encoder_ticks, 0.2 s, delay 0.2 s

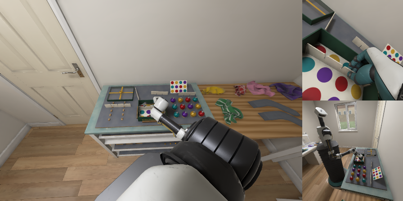R joints -9 27 104 -6 -62 53, 410 -428 53, 11 -5 -99, 77 -62 12, 0, tips 15 40 124, 24 52 125, 5 52 126, -10 43 56, -22 42 51. Torso joints 447. Base. Head -42 49. Camera 48 -57 717, 49 -44 -75, -67 -74 0
1940,2351,3231,1979,1341,2651,0,15,40,124,24,52,125,5,52,126,-10,43,56,-22,42,51,447,0,0,2048,1571,2603

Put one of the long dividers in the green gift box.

1940,2348,3227,1976,1344,2651,13,15,30,124,25,62,125,4,63,126,-10,42,57,-22,41,52,447,0,0,2048,1571,2603
